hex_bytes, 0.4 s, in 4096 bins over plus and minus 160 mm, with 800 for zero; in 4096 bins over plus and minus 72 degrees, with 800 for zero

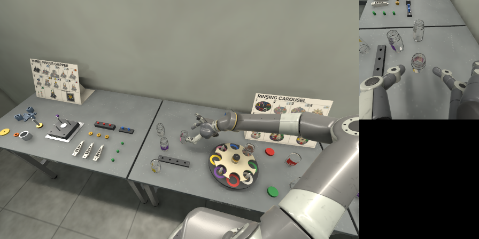R 70 747 558, -65 71 29, 39 -3 92, 69, tips 0 -47 176, 30 125 157, 0 45 178, -30 123 159. Base. Camera 855, 0 75 67, 100 0 0

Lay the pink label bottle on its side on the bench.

7737FCAB4800800800A5480084A8018008008008007B1801800800800800800800
